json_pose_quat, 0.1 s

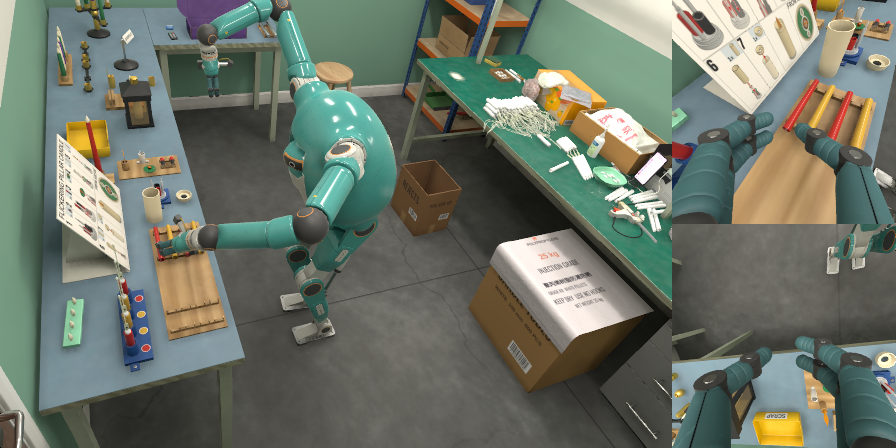R 359 -429 285, -8 -12 -99, 6 99 -12, 26, tips 0 -22 145, 12 21 146, -12 21 146. L 598 219 128, 47 -61 -63, -84 -54 -11, 23, tips 0 21 146, 12 -20 147, -12 -20 147. Base. Camera 605 1335 1260, -33 -66 -67, -94 32 14
{"right": {"position": [0.359, -0.429, 0.285], "rotation": [0.039, -0.032, -0.997, 0.061], "gripper": 0.026, "thumb": [0.000, -0.022, 0.145], "index": [0.012, 0.021, 0.146], "middle": [-0.012, 0.021, 0.146]}, "left": {"position": [0.598, 0.219, 0.128], "rotation": [0.161, 0.782, -0.454, 0.396], "gripper": 0.023, "thumb": [0.000, 0.021, 0.146], "index": [0.012, -0.020, 0.147], "middle": [-0.012, -0.020, 0.147]}, "base": [0.000, 0.000, 0.000]}

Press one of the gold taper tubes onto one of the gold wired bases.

{"left": {"position": [0.584, 0.205, 0.127], "rotation": [0.159, 0.772, -0.515, 0.335]}}
